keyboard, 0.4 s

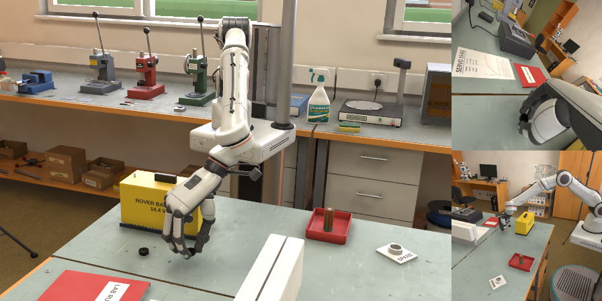R -71 641 1099, 0 100 -1, -85 0 -53, 15, tips 22 49 176, 34 85 177, 8 84 177, -14 60 80, -31 60 72. Base. Camera 686, 1 33 94, 100 -2 0

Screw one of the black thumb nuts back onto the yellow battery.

> r43 w22 q2 x15 thumb -1 0 0 ring 0 1 -1
